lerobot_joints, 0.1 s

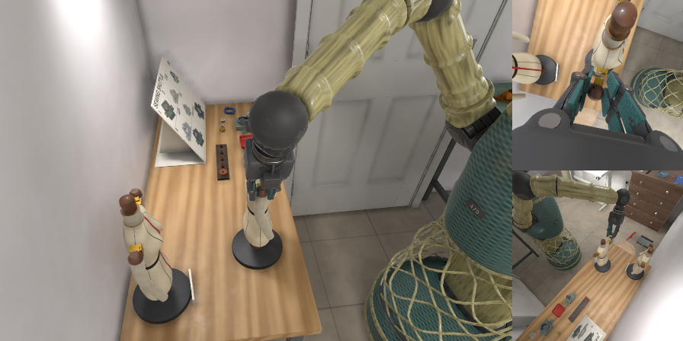R joints 142 1 35 74 141 88 135, 811 -43 1126, 0 -36 -93, -99 14 -5, 25. Torso joints 485. Base. Camera 953 426 1614, -20 -71 -67, -96 27 0
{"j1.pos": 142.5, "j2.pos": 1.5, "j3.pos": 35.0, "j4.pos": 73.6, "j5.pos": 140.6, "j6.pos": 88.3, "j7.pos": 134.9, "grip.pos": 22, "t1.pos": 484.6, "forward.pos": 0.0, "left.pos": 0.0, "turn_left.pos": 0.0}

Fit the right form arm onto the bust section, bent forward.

{"j1.pos": 142.9, "j2.pos": 2.5, "j3.pos": 34.7, "j4.pos": 75.8, "j5.pos": 140.0, "j6.pos": 86.9, "j7.pos": 135.0, "grip.pos": 15, "t1.pos": 484.6, "forward.pos": 0.0, "left.pos": 0.0, "turn_left.pos": 0.0}
